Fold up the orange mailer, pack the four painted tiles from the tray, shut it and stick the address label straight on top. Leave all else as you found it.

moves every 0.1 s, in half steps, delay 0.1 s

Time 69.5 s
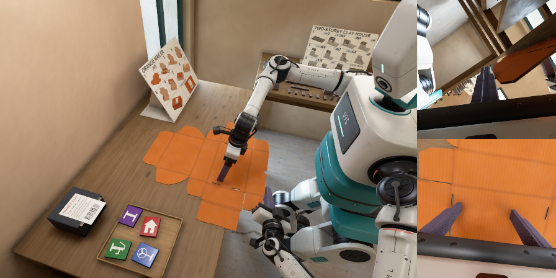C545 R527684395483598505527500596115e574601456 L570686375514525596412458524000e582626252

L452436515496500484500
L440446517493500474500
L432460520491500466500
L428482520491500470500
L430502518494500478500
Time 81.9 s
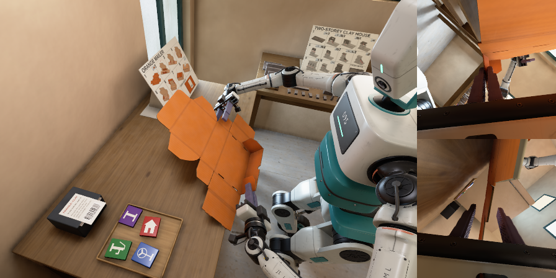C545 R521659433475501403560422484050e606629493 L552684375507524597426436521006e579627254

R493500476
hold
R500500500
R500502500500500502460
R500502502500500500460
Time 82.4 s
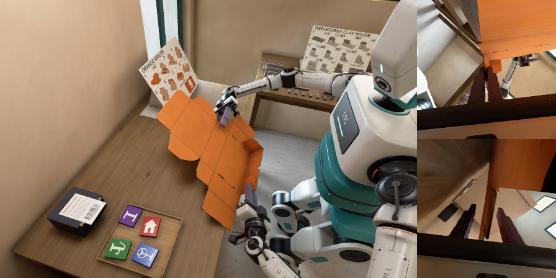C545 R520659428475501403560422484050e606630493 L552684375507524597426436521006e579627254

R500500502500500500460
hold
R500500500500500500462
hold
hold
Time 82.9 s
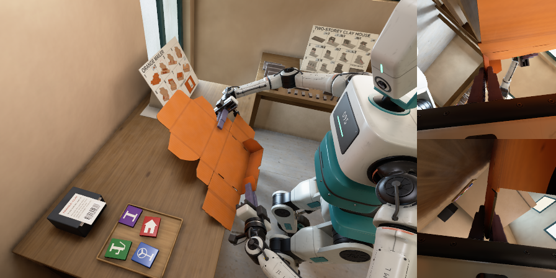C545 R520659429475501403561422484010e606630493 L552684375507524597426436521006e579627254

L496502500
hold
hold
R506492496508500522500
R514484494515500546500 L496504500500498500500
R520486490521500562500 L498502500500498494500
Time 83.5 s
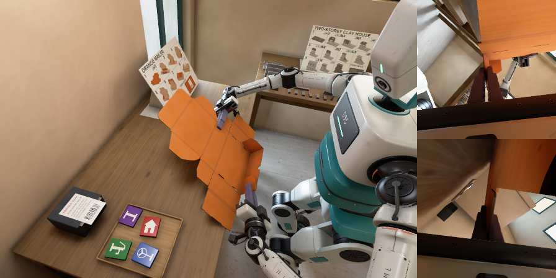C545 R521658428475502403569430481003e609629495 L552684375507524597426436521006e579628254

R520492490524500571500e528496519 L498498500498496486500
R514506490524500571500 L496492500493496476500
R508520490523498563500 L494486502491496468500
R498532492517498548500 L492482502491496460500
R492542494513498532500 L490480502489496454500
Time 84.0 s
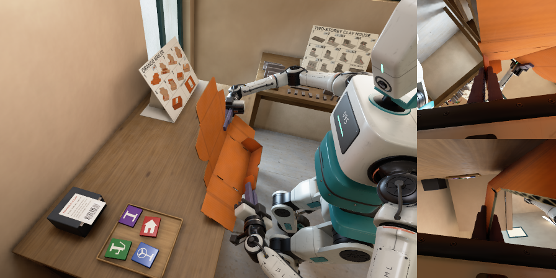C545 R525657426473505404594481472003e614630498 L552682375509526596416451522006e578625254

R484548498506498510500 L488480504489496452500
R478550501500498490500 L486480504489498452500
R480546502496500480500 L486484504489498458500
R484536502496500478500 L488490504491498470540
R490520502498500486500 L492496504496498484540
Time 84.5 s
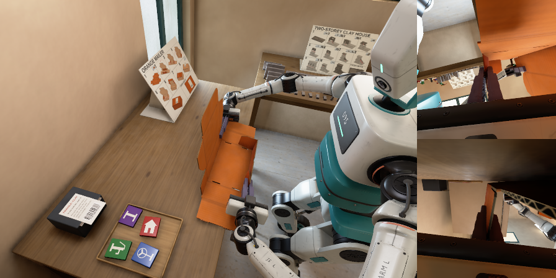C545 R521669426475506403595486474003e608636491 L549676375520531593403493523006e572620257

R496508500 L496500502498500494540
L498502502500500500540
L500500502500500502540
L502498500500500500530
hold
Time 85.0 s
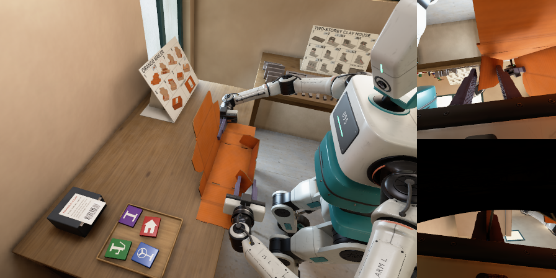C545 R520671426475506403594479474003e606637489 L548676376522531592403501523046e570620258

L500500500
hold
hold
L498498494498500502500
L483490456482504506500
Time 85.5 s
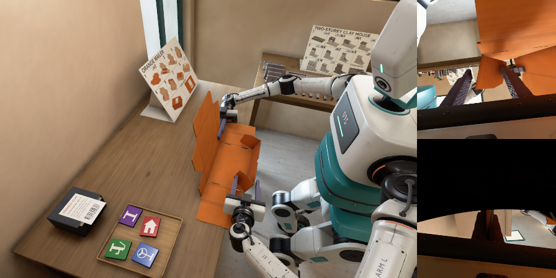C545 R520671426475506403594479474003e606637489 L548676376522531592403501523070e570620258

L464482421464510513470
L434480433461516529500
L405480466463522543460
R500502500 L384478487475534555460
L372480491487546558460
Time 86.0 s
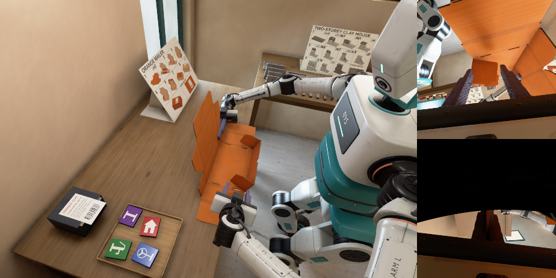C545 R520671426475506403594479474003e606637489 L534671363522559578407488535054e568609258

L368488489493540546468
L372502493497526532500e440502577
L396534516498514518500e444514585
L433560538e456528581
L497548528e492520520
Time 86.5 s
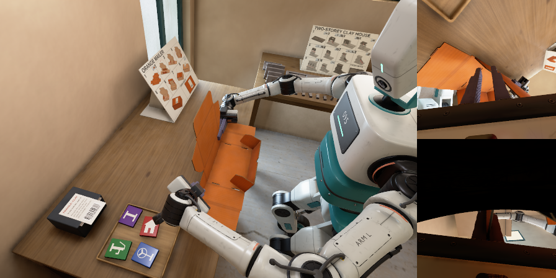C545 R520671426475506403594479474003e606637489 L501671362519572567432461562012e551609278

L562530511498502504500e523502457
L594526510495516524500
L605520522491534546500
L601522546487546558500
L590526570483552560500
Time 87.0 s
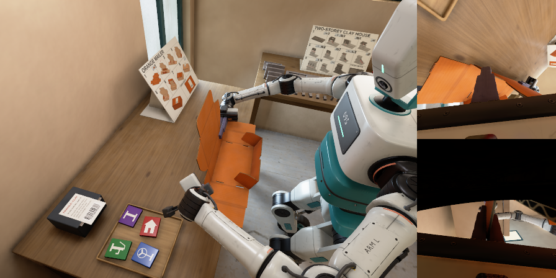C545 R522671428478507403595478477003e605636489 L508671363506577564448448568000e557607269

L568532592485546550500
R496510500500500498500 L476510487506486482510
L469512467504484480505
hold
R502498496 L516496514
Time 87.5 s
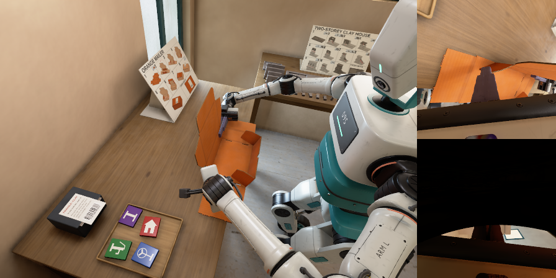C545 R521671430476506403594478475003e606637489 L513670365498582557473444579008e559604266

L502502504
R498500498 L502506500502500498540
L502498492502500500540
L499486476500500498540
L485490472504490480534
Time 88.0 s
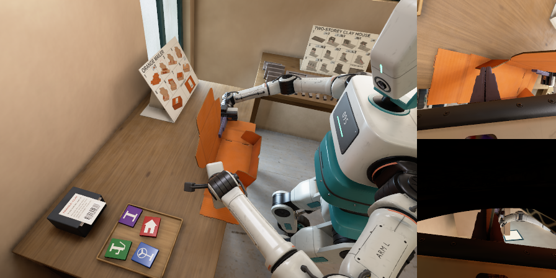C545 R521671430477506403595478476003e605636489 L515669365496582557477444579021e560603265

L472506481511474454500
L462516489513464438500
L458516491513464436500
L452524505509474456500
L445538525504488482500e461522565
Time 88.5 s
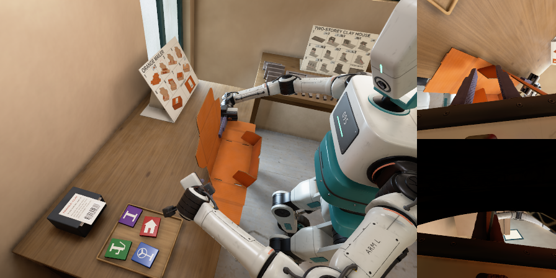C545 R521671430477506403595478476003e605636489 L507670361516574565437456565044e555608271

L469536543
L507524548
L537512531
L552502513500500504500
L558496505499510522500
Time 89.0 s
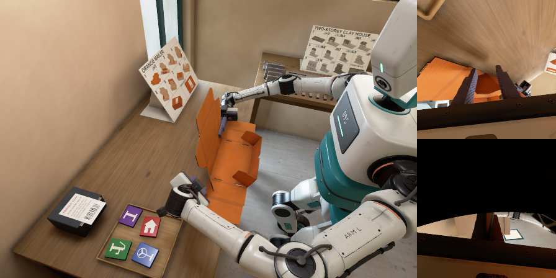C545 R521671430477506403595478476003e605636488 L504677370519571567431461561044e550612281

L564490509497526546500
L563488523491538562500
L555490539486544568500e502462494
L543492555483542558500e481462522
L527496565485534544500e467470549
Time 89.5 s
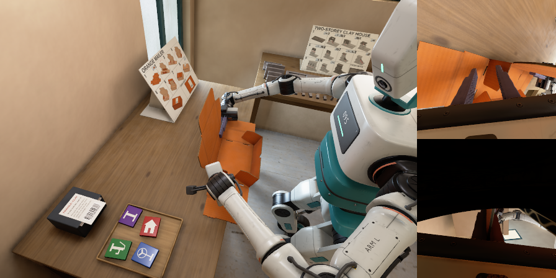C545 R522671430479506402595478478003e604636488 L520675375500580560471443577044e556605271

L507502566489520532500e465484555
L491506560493508524500e467490561
L477508553496504514500
L465508543
L484484518488504508500
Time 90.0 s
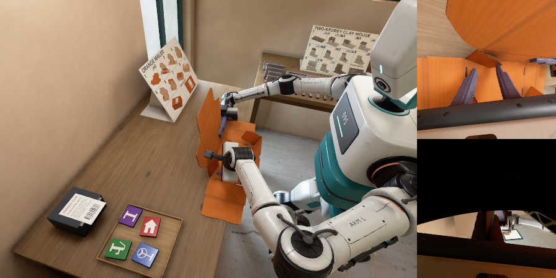C545 R521671430477506403595478477003e605637489 L521675392486584553502447585044e547600285

L518450488470510519500
R508502500504498508500 L541436467461514523500
R510502498508498516500 L551444453461514525500
R512502498510498522500 L555462443461514525500
R512500498511498524500 L559482435459514523500
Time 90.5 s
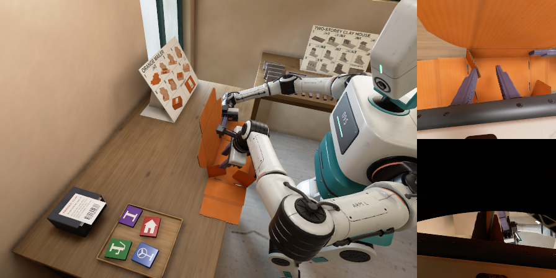C545 R522671430476506403596484475003e607637490 L526664389475591532518472594044e546587293

R508500498508498516500 L541494451470510517500e504458522
L517498478
R500504500
hold
L500502500
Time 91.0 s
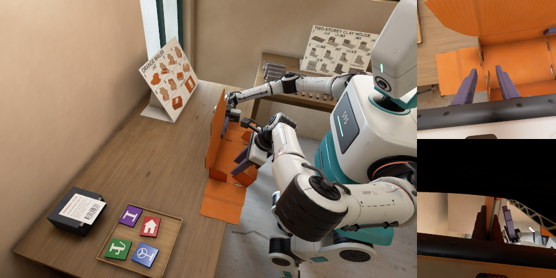C545 R524671429476507403597496475003e609637491 L535661379465592515527494596044e547578297

hold
hold
L504500500
hold
hold
hold
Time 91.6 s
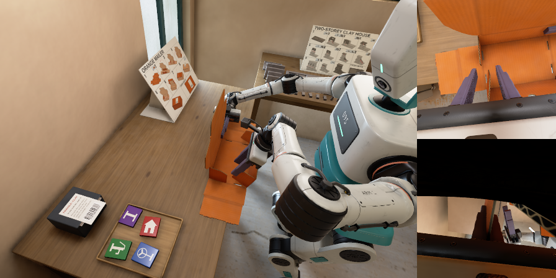C545 R524671429476507403597496475003e609637491 L535661379466593515526494596044e547579297

L488540494497498522500
L480574492497496540500
L480574498501498530500
L482560500500500510493
L488536500
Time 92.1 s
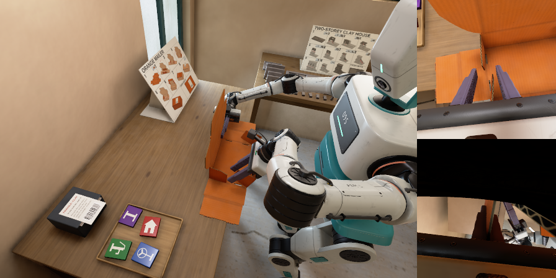C545 R524671429476507403597496475003e609637491 L531675378448584513525500597044e543587305

L496510500500500500500
hold
hold
L500500500500500500493
hold
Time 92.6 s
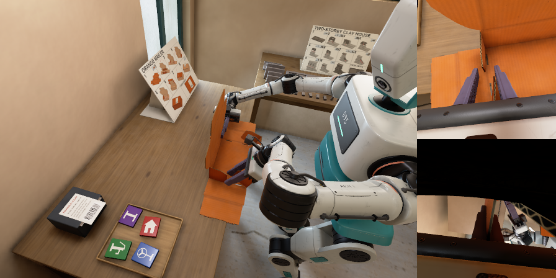C545 R524671429476507403597496475003e609637491 L530678378448584513525501597037e543588306

L500500500500500500493
hold
L500500500500500500493
hold
L500500500500500500493
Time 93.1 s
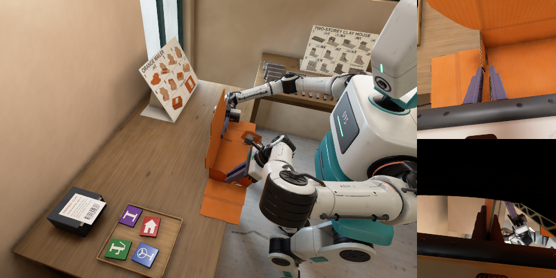C545 R524671429476507403597496475003e609637491 L530678378448584513525500597016e543588306

hold
L500500500500500500497
hold
L500500500500500500497
hold
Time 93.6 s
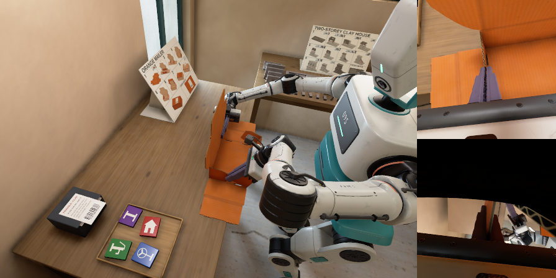C545 R524671429476507403597496475003e609637491 L530678378448584514525500597003e543588305

hold
L500504498498500498500
L496514498494500482500
L492528500489498466500
L490538500487498458500
L494542498485498458500
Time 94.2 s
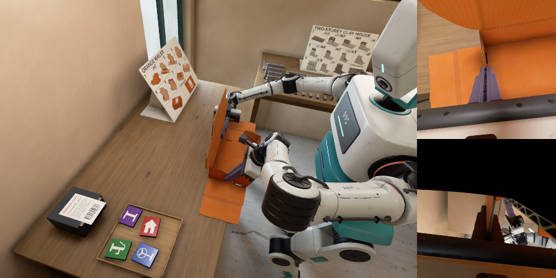C545 R524671429475507403597499475003e609637491 L530680378461592511525499597003e543587304

L496542498489500474500
L498540498496500492500
L500534496
hold
hold
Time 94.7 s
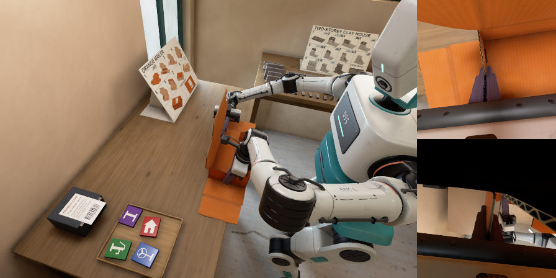C545 R524671429475508403597498475003e609636492 L529684379476597507526499597003e542590305

R500500498500498496523
hold
hold
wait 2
L502524496
R505502532506500500500
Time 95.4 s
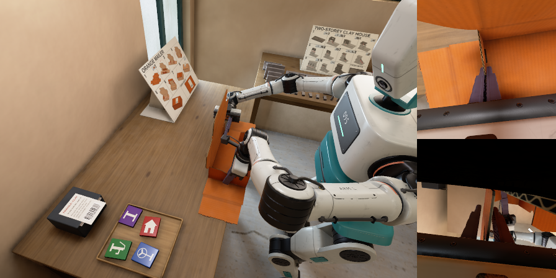C545 R524671429476508403597497476026e609636492 L529684379476597506526500597003e542590305

R516504590518500502500
R523506626528500499500
R527512625530498495500
R518512604526498493504
R502510576520500494500
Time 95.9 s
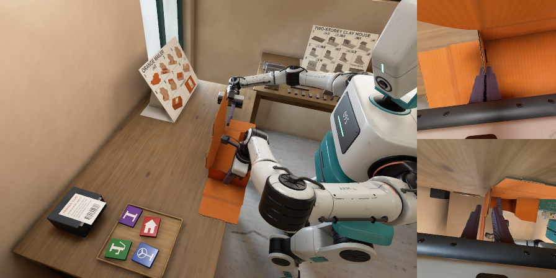C545 R530672455476528407597501476026e613629497 L529684379476597506526500597003e542590305

R493508544512500496500
R494504516
hold
hold
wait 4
R496504498
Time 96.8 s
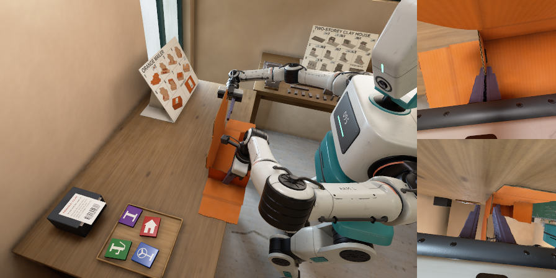C545 R529673464477535409597500476030e610626497 L529684379476597506526500597003e542590305

hold
hold
hold
R472504501500512500500
R448506497498520500500e496500496
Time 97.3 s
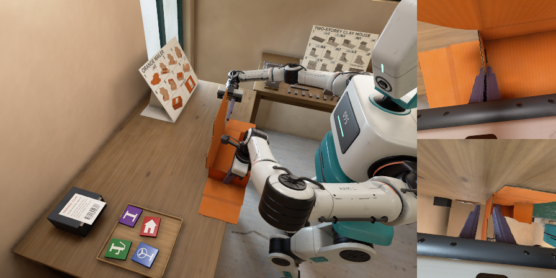C545 R529674463477535409597500476030e610626497 L529684379476597506526500597003e542590305

R460508479
R481508460500498500500
R499506462500490500500
R507506472500488500520
R514504482496494502500
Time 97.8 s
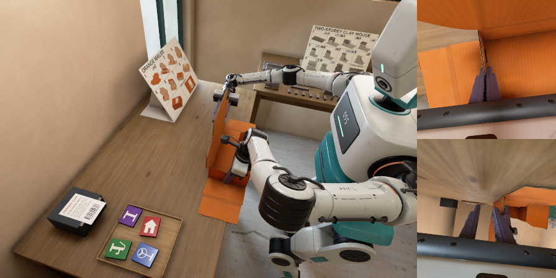C545 R522675457473534410596500471030e607627494 L529684379476597506526500597003e542590305

R520500480492498502540
R523500469492500502532
R521500456492500502525 L502524496498498500500
R509502444490500502500
R497502436492498500500
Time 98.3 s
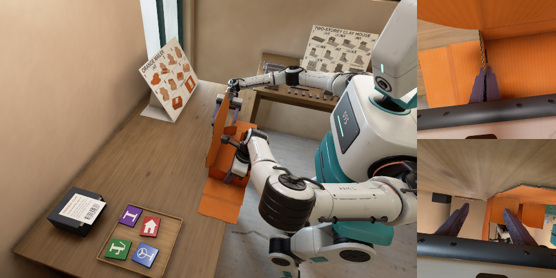C545 R527675448474528408596501474086e613629497 L529684379477597507526500597003e542590305

R484502428496498500500
R478502432498500500500
R485502458e488500492
hold
hold
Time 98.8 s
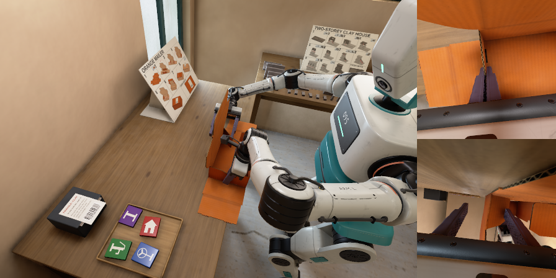C545 R524675432475524406597500474086e611632495 L529684379477597506525500597003e542590305

R498502500500500500460
R498502500500500500460
R498502500500500500460
hold
hold
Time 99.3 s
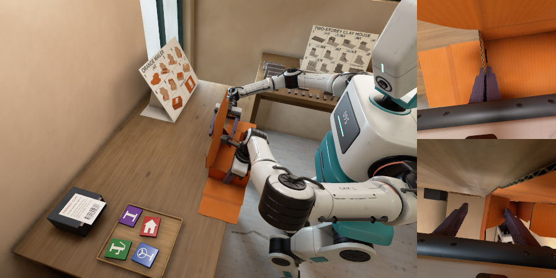C545 R524675432475524406597500474076e611632495 L529684379477597506525500597003e542590305

R498502500500500500460
R498502502500500500460
R496502502500502500474
hold
hold
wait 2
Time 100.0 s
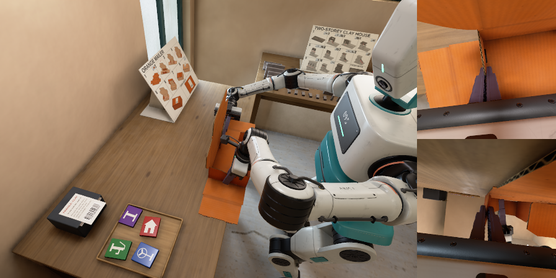C545 R525675432476524406597500475007e611632495 L529684379477597506525500597003e542590305

R496502500500502500540
R496502500500502500540
R496502500500504500540
R496502500500504500540
R498502500500502498540
R498502500500500498526
